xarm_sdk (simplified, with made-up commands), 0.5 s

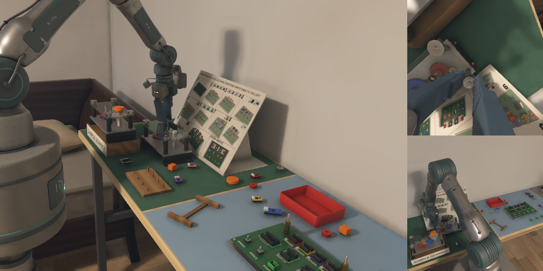R 475 410 902, 7 12 -99, 51 85 14, 22. Base. Camera 467 -1031 1363, 10 93 -35, 99 -9 5
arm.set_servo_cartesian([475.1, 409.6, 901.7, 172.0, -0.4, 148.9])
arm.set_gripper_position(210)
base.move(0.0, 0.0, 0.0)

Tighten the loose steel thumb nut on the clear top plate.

arm.set_servo_cartesian([471.4, 413.7, 903.0, 171.8, -0.1, 173.1])
arm.set_gripper_position(352)
base.move(-0.1, 0.1, 0.0)
